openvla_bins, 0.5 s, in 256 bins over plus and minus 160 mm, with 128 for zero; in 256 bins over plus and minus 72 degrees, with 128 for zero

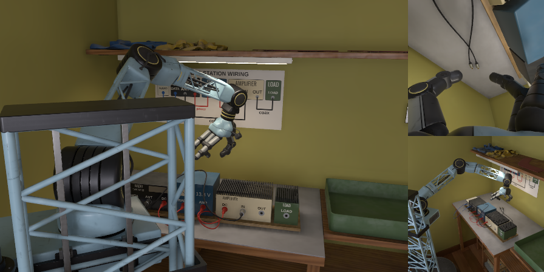R 49 83 1602, -27 89 36, -79 1 -62, 56, tips 0 -41 164, 30 125 156, 0 39 166, -30 125 157. Base. Camera 636, 1 -97 -24

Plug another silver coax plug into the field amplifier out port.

100 173 205 139 108 117 94 128 128 128 128 128 128 128 128 128 128 128 128 128 128 128
